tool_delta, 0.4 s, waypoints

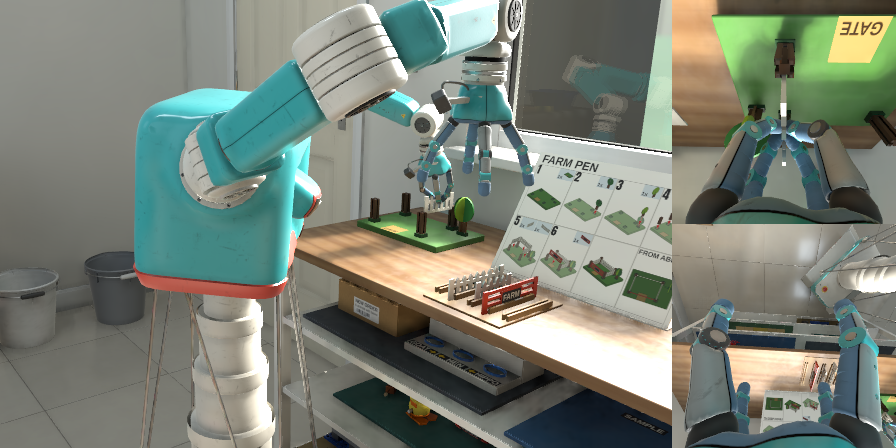R 197 187 936, 0 100 0, 4 0 100, 126, tips 0 -73 123, 72 0 123, 0 72 123, -72 0 123. L 278 412 1755, 22 96 16, -97 20 12, 3, tips 0 8 122, 8 0 123, 0 -8 122, -9 0 122. Base. Camera 524, 1 27 96, 100 -2 0

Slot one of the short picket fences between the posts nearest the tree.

R500500500 L506508535500500500497t500485490i477501483m502522485r520501486 B500500500
